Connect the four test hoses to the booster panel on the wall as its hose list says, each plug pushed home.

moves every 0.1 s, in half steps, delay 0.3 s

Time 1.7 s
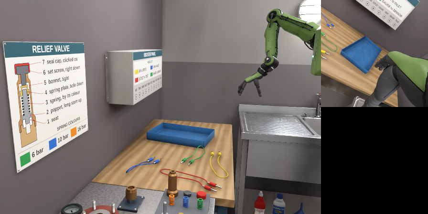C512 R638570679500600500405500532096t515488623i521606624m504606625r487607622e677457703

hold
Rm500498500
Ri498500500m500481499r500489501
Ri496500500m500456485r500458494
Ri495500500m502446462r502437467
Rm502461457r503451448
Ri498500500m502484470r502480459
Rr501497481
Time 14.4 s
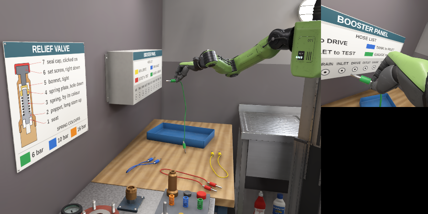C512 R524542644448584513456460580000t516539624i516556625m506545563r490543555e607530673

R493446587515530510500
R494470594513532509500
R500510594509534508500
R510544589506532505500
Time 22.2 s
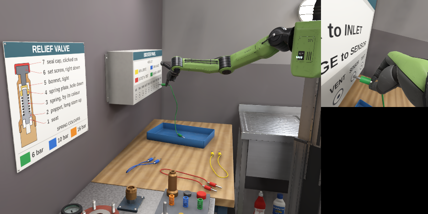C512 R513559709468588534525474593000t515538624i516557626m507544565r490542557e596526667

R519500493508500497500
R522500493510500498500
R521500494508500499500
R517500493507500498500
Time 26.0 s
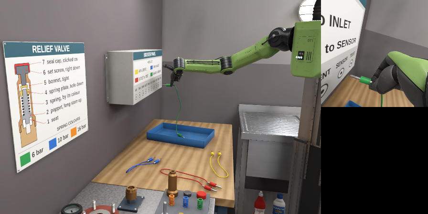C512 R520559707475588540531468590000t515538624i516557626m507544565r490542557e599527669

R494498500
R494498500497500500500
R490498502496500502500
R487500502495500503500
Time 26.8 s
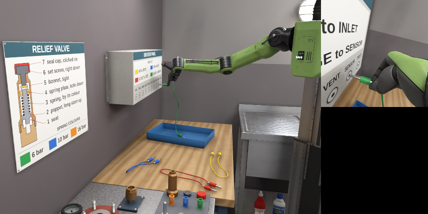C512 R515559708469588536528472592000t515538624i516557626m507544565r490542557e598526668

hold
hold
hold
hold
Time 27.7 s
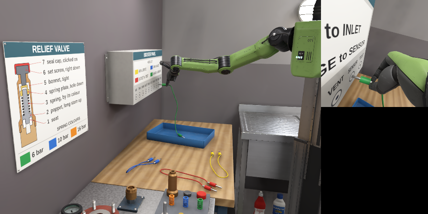C512 R514559708471590533529476593000t515538624i516557626m507544565r490542557e595526666

R524500494510500498500
R521500494510500498500
R515498495507500498500
R508498497
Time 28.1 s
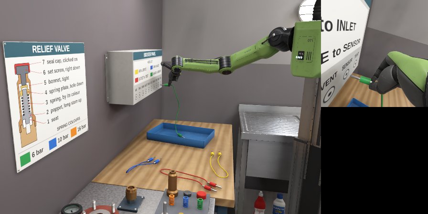C512 R518559707475590536530471591000t515538624i516557626m507544565r490542557e597526667

Rt502506498i501493497
hold
hold
hold
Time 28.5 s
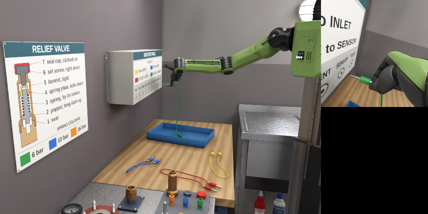C512 R520559707475588540530467590000t515538624i516557626m507544565r490542557e599526670

hold
R494500500501494501500
R487500502503488500500
R485500502504486501500
R486500504504486501500
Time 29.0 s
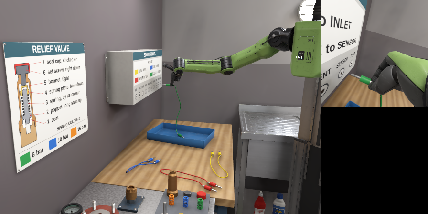C512 R520559707475588540530467590000t516538624i516556625m507544565r490542557e599526669

R492500501
hold
R494500500497500500500
R490500502496500502500
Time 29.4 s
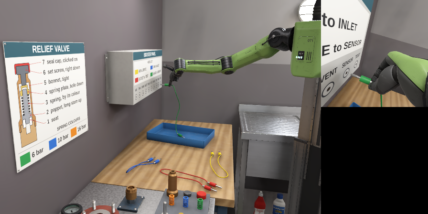C512 R518559707471587540522465591000t516538624i516556625m507544565r490542557e600526671

R486500504496500502500
R486498504494500500500
R488498505494500500500
R489498504496500502500
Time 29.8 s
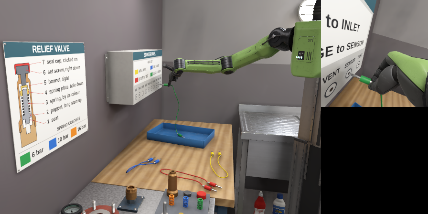C512 R516559708470587539521467592000t516538624i516556625m507544565r490542557e600526670

hold
R497500500499500501500
hold
hold
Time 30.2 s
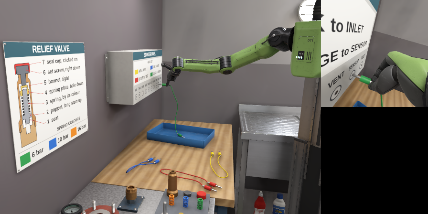C512 R513559708470589535521470593000t516538624i516556625m507544565r490542557e597526668

R501498499
Rt500507498i501494499
R497498500496502499500
R492496503490504496500
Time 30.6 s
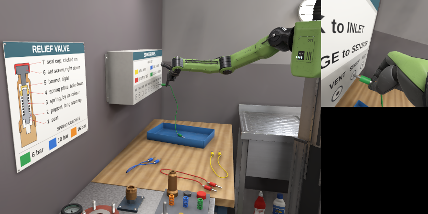C512 R513559709469589535521471593000t516538624i516556625m507544565r490542557e597526668

R487496502487504494500
R489498501490502496500t501507498i501493497
R489502501497496497500
R487504502505486497500r500500501
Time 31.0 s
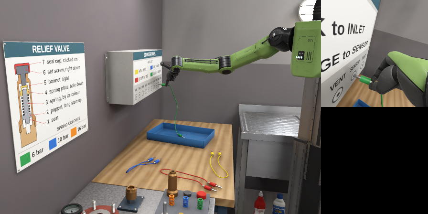C512 R513559709471590532522474594000t515538624i516557626m507544565r490542557e595525667

R486504504508480494500t502506498i501493498m500500501
R485504502509478492500r500500501
R482506503509478492500t503506498m500500502r500499501
R479508503509478492500r500499502
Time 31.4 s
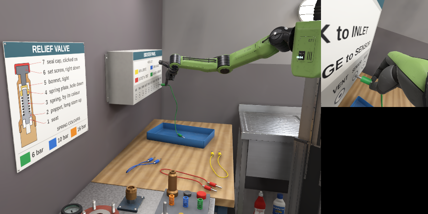C512 R512559709473592529519476595000t514539624i516557625m507544565r490542558e594525665

R477506501508480494500t501507498
hold
hold
Rt507509498m500500501
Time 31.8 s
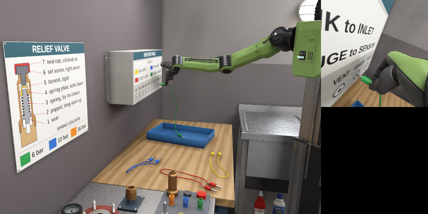C512 R511558709474591531504469595000t515538624i516557626m507544567r490541559e596525667

hold
R496510502501500499500t504504499i501497499
R504510501506500500500t499500500i500500501m500500499
R507510501507500498500t500498500i500501500
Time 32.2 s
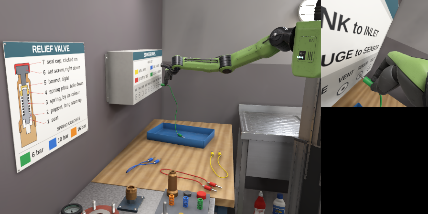C512 R509558709474591532499467594000t510538624i516556625m507544567r490541560e596525668

R507510501t499497500i499502499
Rt499495500i499503499
R503506503
Ri500501500
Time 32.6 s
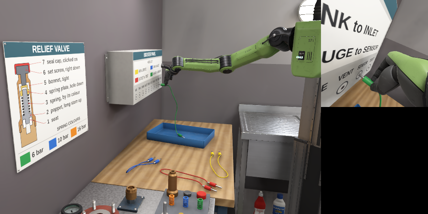C512 R510558709474590534499464593000t511537624i516558626m507544567r490541560e598525669

Ri500501500
hold
R500498497
hold
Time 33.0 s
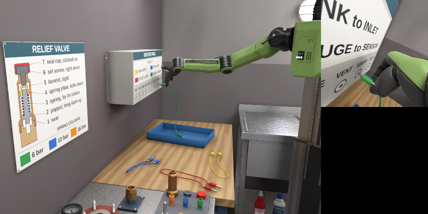C512 R511559710475590535499464593005t510532624i515561625m507544567r490541560e598525669

Rt505506500i501495500m500499507r500499506
R499500499501498501500
Rt504501500i501495500
Rt501510497i501489496m499500500r500501500
Rt502522491i503478490m500500497r500500497
Rt503531486i505471485
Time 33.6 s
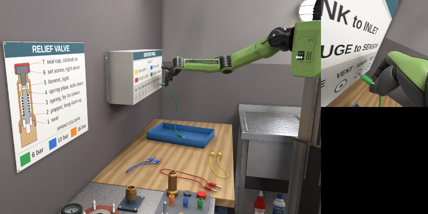C512 R511559709475590535499464593002t513534625i516560626m507543573r490540565e598525669

R497500500499500499500i506472486m500500497r500500497
R493500499497500500500t503530486i506472485m500500497r500500497
R487502499496500502500m500500497r500500497
R484504500495500503500m500500497r500500497
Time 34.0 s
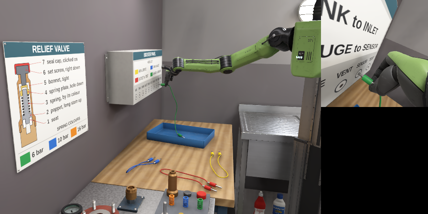C512 R511559709474590535498464593000t514536624i516557625m507543571r490540564e598525670

R483504501494500500500
R482504500494498500500t503529487m500500497r500501497
R480504501494498500500
R477504501495498503500t506530486i506471485m500500497r500501498
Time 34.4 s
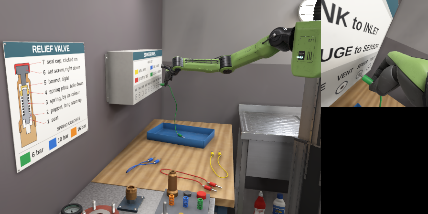C512 R510559710474591532499466594000t514536624i516557625m507544568r490540560e597525668

R476506503495498503500
R475506502495496503500
R470506503495496503500m500501499r500501499
R469508505495496503500
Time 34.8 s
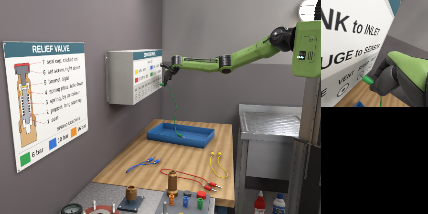C512 R509559710474592529500470595000t512536624i516558625m507544565r490541557e595525666

R470508503495496503500
hold
hold
hold
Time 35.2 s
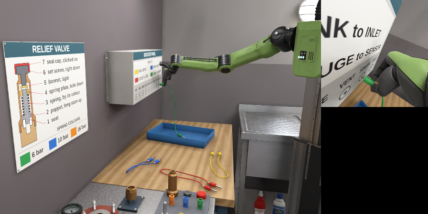C512 R507559710473593526500473596001t508535623i516557625m507545563r490543556e593524665

hold
hold
R494504498504498498500t507522492i504479491
R501500496508498497500t502507498i501494498
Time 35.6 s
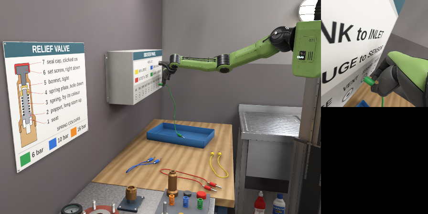C512 R506559711472593525500474597001t509535623i516558625m507545563r490543556e592524664

R500500497507498498500t499499500i500501500
R500500497t499498500i500502500
R501500499t500497500i500502500
R500498500t501495500i500503500m500500501r500500501
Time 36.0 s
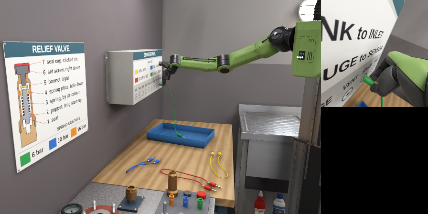C512 R506559710473592527500472596002t510535624i516558625m507545563r490543556e593524665

R497486497t503493500i499507499m500499505r500498505
R493472493t504495501i499505500m500499504r500499505
R495476493t504498500m500499507r500499505
Rt503500500r500499505
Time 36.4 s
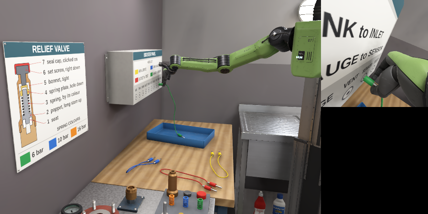C512 R506559710473592528499470595007t509531624i516562625m507545563r490543556e594524666

Rt502500500m499500505r500499505
R499500499
R499500499i500499500m500501502
R505496494504500501500t501506499i501493498
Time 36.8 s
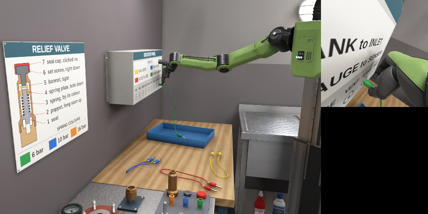C512 R505555709473592528499471596013t514527624i515567626m507543571r490541563e593523666

R511496491509498502500t500502500i500498500m500500501
R517506493510498504500t501507498i501492498m500500499r500500499
R517520499509500502500t500498501i500502501m500500501r500500501
R512526505t500498501
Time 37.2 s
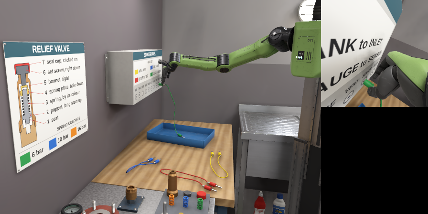C512 R505555709472592529499470595012t515528624i515565625m506544573r490540566e594523666

R503524508500500500500r500500501
hold
R500506500
hold
